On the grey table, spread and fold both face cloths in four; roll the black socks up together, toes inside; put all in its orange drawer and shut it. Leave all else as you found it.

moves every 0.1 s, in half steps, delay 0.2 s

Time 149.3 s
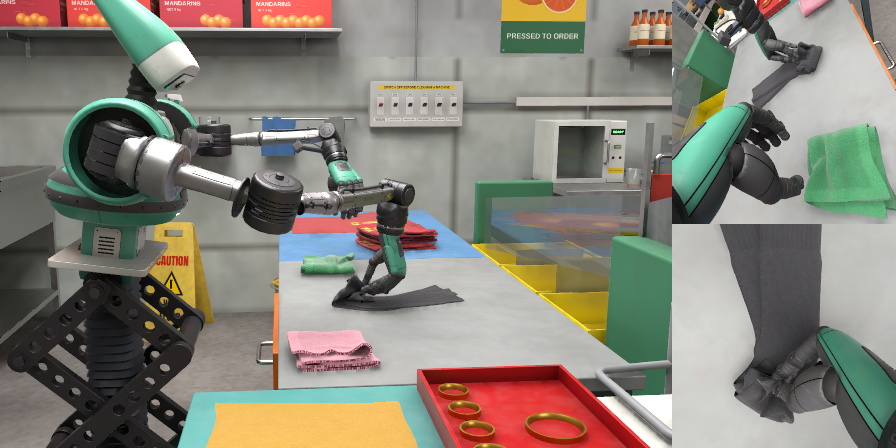C510 R520600626434572522568570479000t515539624i521549625m508550625r487548621l472549609e474545561 L504572708500600500458500591047t515484624i521422625m504422626r487422622l472420609e415527745

R521470494492500473500t502473501i503525500m499528500r500523500l501523500
R512456495487500463500t501474501i502520499m499519500r501513499
R494442501484500452500t500489500i501511499r501509499l502508498e503468458
R475438508482500446500
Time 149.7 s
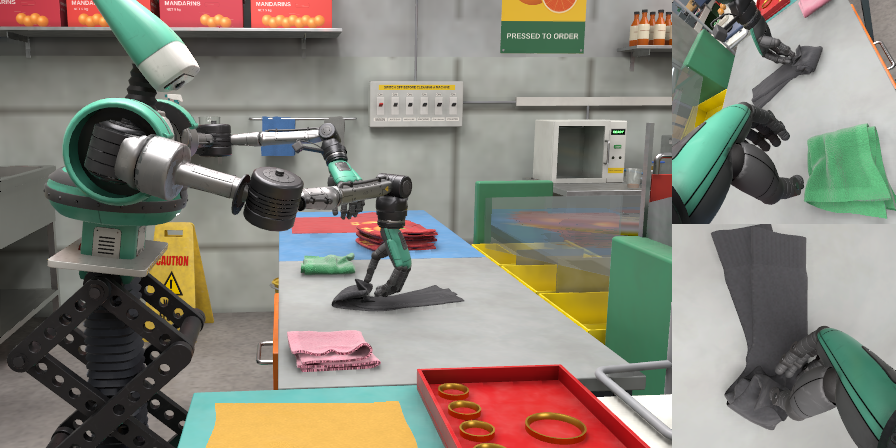C510 R524596625445582518578557475039t515520625i520572626m505575626r486573623l471576611e475542557 L504572708500600500458500591047t515484624i521422625m504422626r487422622l472420609e415527745

R461452515483500442500l501504499
R454476520481500442500t500501500
R448496522481500442500
R444504523483498444500
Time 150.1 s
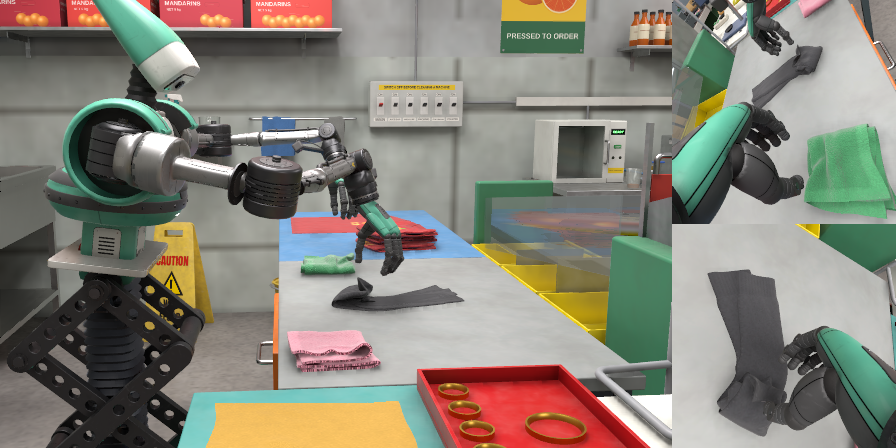C510 R520586626482598506593519470051t515514624i521579625m504579625r487579622l472582609e475537551 L504572708500600500458500591047t515484624i521422625m504422626r487422622l472420609e415527745

R448508520484498452500e505500531
R460506517487500463500e505498535
R479502508494500479500
hold
